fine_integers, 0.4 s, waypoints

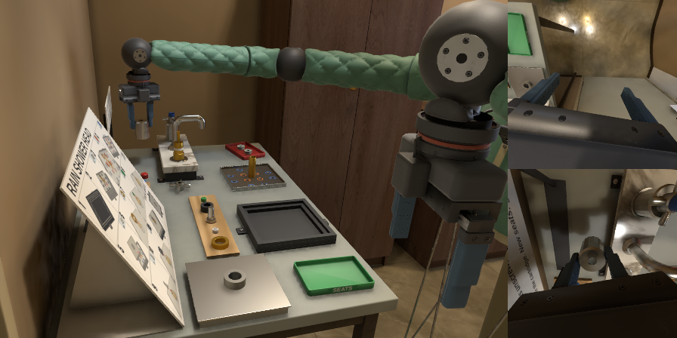R 1002 -414 133, 0 0 -100, -88 -47 0, 44. L 560 469 252, 0 0 -100, 0 100 0, 110. Base. Camera 784 811 493, -10 -92 -38, -99 9 5
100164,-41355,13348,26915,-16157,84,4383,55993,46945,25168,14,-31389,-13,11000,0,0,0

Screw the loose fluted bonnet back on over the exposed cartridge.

93928,-36876,19650,30655,-6878,-29,3394,55995,46912,25205,13,-31401,-22,11000,1,2,-2
